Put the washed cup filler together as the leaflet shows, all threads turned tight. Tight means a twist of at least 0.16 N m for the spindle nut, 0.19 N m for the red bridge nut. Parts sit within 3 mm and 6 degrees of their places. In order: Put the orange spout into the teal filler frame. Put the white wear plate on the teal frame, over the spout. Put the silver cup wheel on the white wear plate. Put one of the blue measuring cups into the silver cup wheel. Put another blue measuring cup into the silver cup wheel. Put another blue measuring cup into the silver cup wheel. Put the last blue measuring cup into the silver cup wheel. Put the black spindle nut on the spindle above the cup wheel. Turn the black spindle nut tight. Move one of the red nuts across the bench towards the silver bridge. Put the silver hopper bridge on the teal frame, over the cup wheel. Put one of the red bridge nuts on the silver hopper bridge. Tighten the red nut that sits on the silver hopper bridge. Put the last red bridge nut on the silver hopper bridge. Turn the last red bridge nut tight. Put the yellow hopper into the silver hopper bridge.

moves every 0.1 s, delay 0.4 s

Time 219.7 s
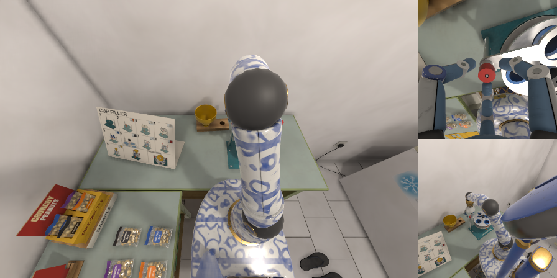C556 R535633367500600500569500428041t500471647i525514646m475514647e519538293

R467504536500480500500t500483500i515509500m485509500
R461515542500472500500t500482500i516509500m484509500
R459521544500467501500t500482500i517510500m483509500
R460523543501466501500t500482500i517510500m483510500
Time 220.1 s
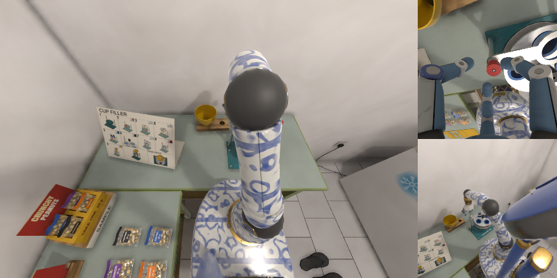C556 R529626373501600500576500435055t500464647i530517646m470518646e517539296

R460523543501469501500t500482500i517510500m483510500
R462521540501476502500t500482500i516509500m484510500
R470518533501485502500t500481500i516509500m484509500
R480512523501493501500t500489500
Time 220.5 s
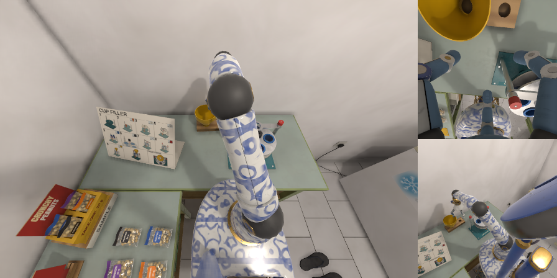C556 R512634392501600499597499476100t500442647i550529647m450529647e511553312

R490506512t500494499
hold
hold
hold
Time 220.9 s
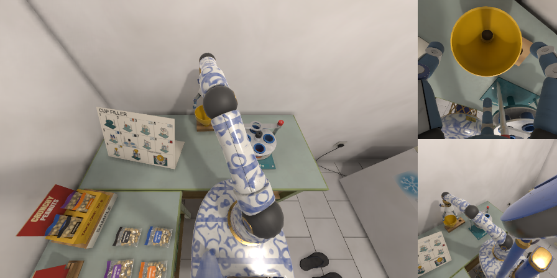C556 R498642406500600499600500501142t500419647i570540647m430540647e508569326

R499508501501499500500
R499517502
R499521502
R500521501
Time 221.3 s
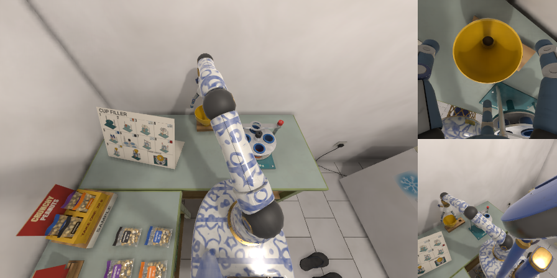C556 R498643407500600499600500501142t500418646i571541647m429541647e508570327

R501520500
R500516500
R500509500
hold
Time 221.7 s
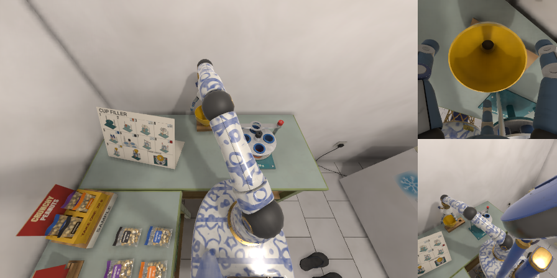C556 R497652407500600500600500502142t500418646i571541647m429541647e507573328

hold
R500500500t500504501i498499500m502499500
Rt500510501i493496500m507496500
Rt500513500i490494499m510494499
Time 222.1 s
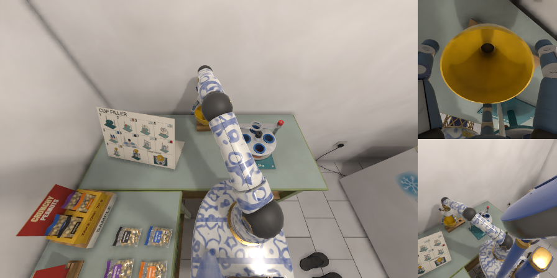C556 R497656407500600500600500502142t500418646i571541647m429541647e507574328

Rt500510499i491495499m509495499
Rt500501500i497498500m499500500
Rt500500502i496498503m504497503
Rt500504503i492495504m510493504
Rt500508503i489494504m514492504
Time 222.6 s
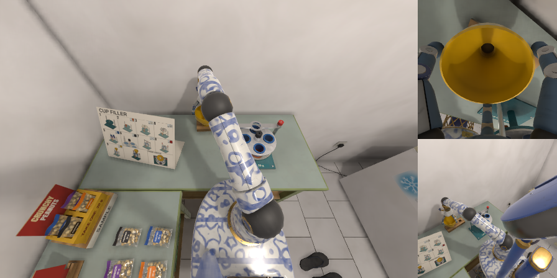C556 R497656407500600500600500502132t500427647i564537647m435538646e507574328

Rm512493503
hold
hold
R500488500
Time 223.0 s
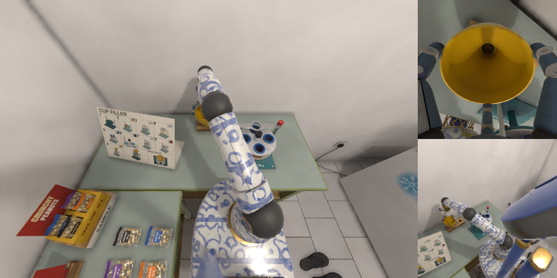C556 R497656408500600500600500502131t500426648i563536648m436537647e507574328

R501476499
R505469497500498500500
R510464494500495500500
R519457489500486500500
R527452484499476500500
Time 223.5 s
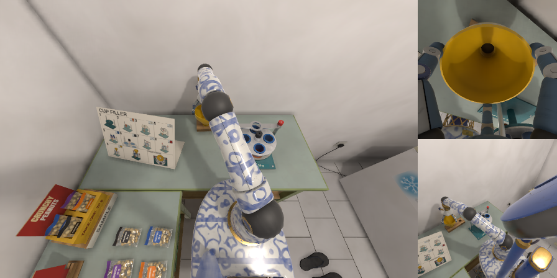C556 R497651407500600500600500502131t500426648i563536648m436537647e508572327

R529454482499468500500
R528459483500463500500
R528464484500461500500i491494502m511492503
R528469484499461500500
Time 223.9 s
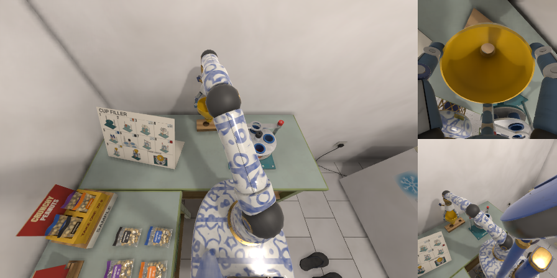C556 R507630402500600500596500529131t500426648i563536648m436537647e513561322

R528474483499462500500
R529477483500462500500
R530479482500462500500
R532482482499461500500
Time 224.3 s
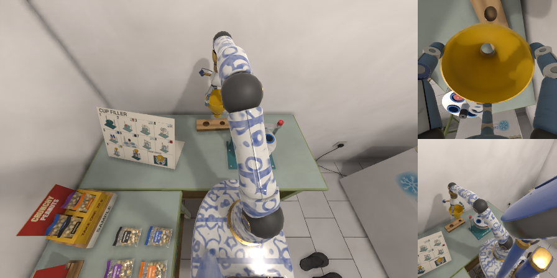C556 R517616395500600500569500573131t500426648i563536648m436537648e522550314

R533485481499462500500
R535486479500462500500
R539488477500462500500
R544490474499462500500m510491503
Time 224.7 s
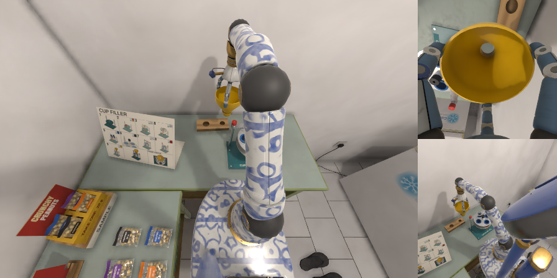C556 R531607388500600499517501599131t500426648i563536648m436537648e530543306

R547493472499467500500
R547496472500474500500
R536503479500484500500
R522510487499493499500
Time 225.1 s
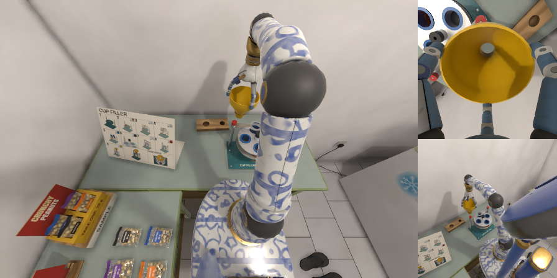C556 R548602377500600499460501591131t500426648i563536648m436536648e538537297

R510508495499498499500
hold
hold
R499500500
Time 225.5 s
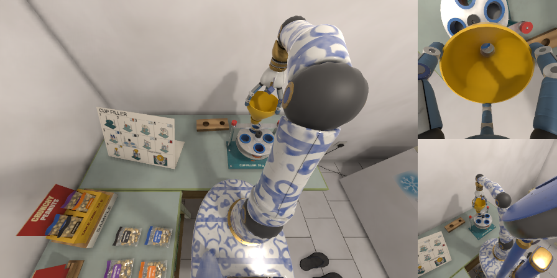C556 R564604368500600499437501577131t500426648i563536648m436536648e542534290

hold
R499504498500500499500
R498507496
R498509497501500499500
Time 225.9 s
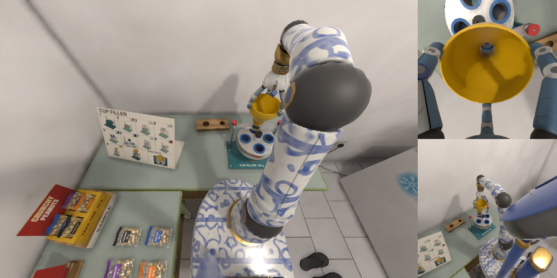C556 R564604367500600498437501577131t500426648i563536648m436536648e542534290

R499508499
R500505500
hold
hold
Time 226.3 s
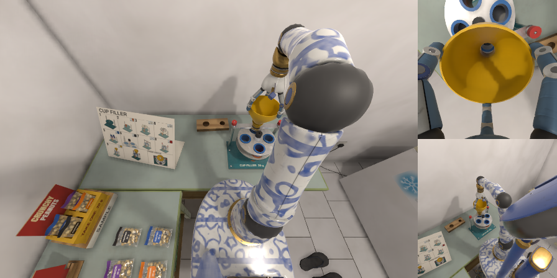C556 R564607366502600499437502577131t500426648i563536648m436536648e542534289

hold
R500506500
R500512500
R500512500
R500509500t499506501i494495501m508494502
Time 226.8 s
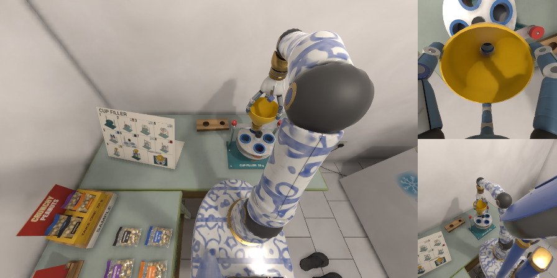C556 R564609366502600499437502577131t500425648i563536648m436536648e542534289

R500505500t500502501i498498501m503498501
Rt500499500i501500500m499500500
Rt500499500i501501500m499501500
Rt500499500i501501500m498501500
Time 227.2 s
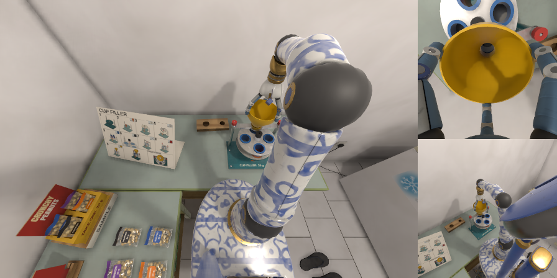C556 R564614366502600499437502577131t500425648i563535648m436536648e542534290

Rt500498500i502502500
Rt500495500i504503500m497502500
Ri504503500m497502500
Ri504503499m497503499
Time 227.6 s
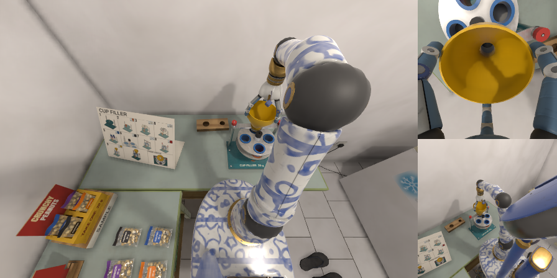C556 R564614366502600499437502577138t500422647i566537648m433538648e542534290

hold
Rt500500499
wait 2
R500490498
R499480493
R495477479
R492477465500500501500
R490477454
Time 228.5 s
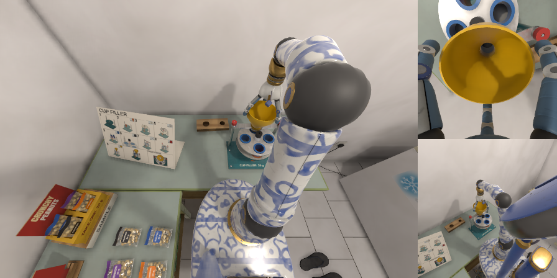C556 R564613366502600499437502577142t500418646i570541647m429541647e542534289

R490478451500500501500
R491483460
R494488472
R497494487
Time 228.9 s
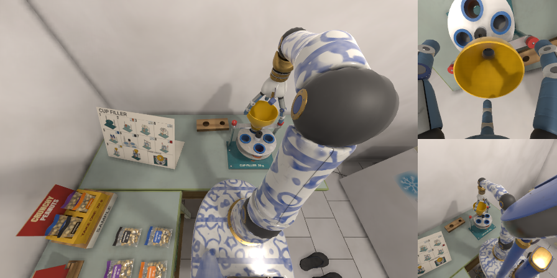C556 R561603355501600500437501577142t500418646i570541647m429541647e541530273

R499498496
hold
hold
hold
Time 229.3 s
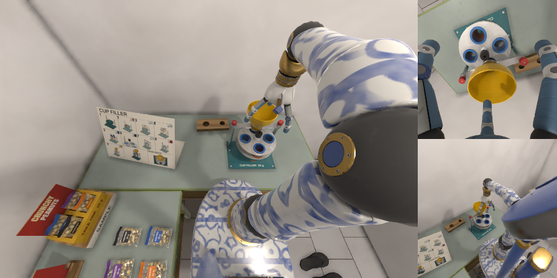C556 R558597340500600501437500577142t500418646i571541647m429541647e541529260

hold
hold
hold
hold
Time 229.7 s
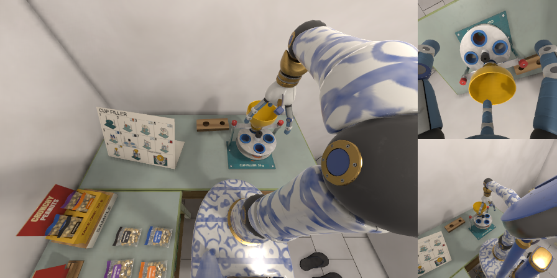C556 R558596340500600500437500577142t500418646i571541647m429541647e541529260

hold
hold
hold
hold
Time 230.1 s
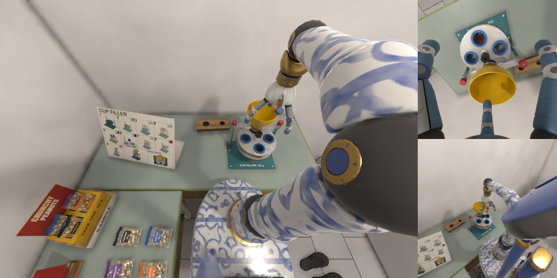C556 R558596340500600500437500577142t500418646i571541647m429541647e541529260

hold
hold
hold
hold
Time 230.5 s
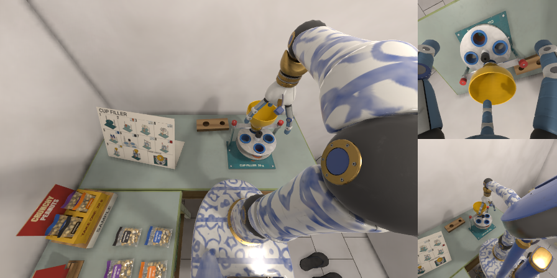C556 R558596340500600500437500577142t500418646i571541647m429541647e541529260

done
